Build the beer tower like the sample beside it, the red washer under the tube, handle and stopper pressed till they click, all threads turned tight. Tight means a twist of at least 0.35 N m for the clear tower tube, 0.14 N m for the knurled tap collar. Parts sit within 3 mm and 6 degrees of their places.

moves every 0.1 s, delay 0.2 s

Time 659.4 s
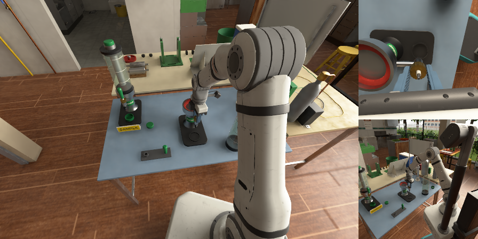C549 R522651383500600500507500400033e534532314

R499500500500558500500
R499500500500558500500
R499500500500558499500
R500500500500558499500
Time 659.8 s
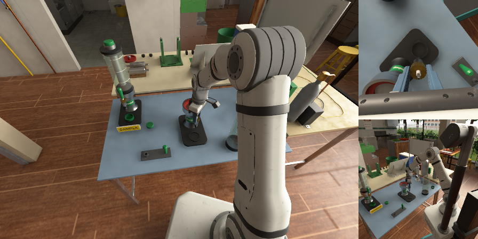C549 R522651383500600500431500428033e534532314

R500500500500558499500
R500500500501559499500
R500500500500559499500
R500500500500558499500
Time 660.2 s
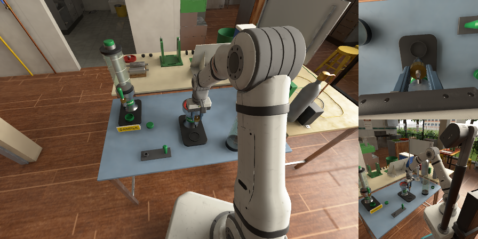C549 R522651383500600500400500503033e534532313

R500500500500558499500
R500500500500558499500
R500500500500558499500
R500500500500558499500
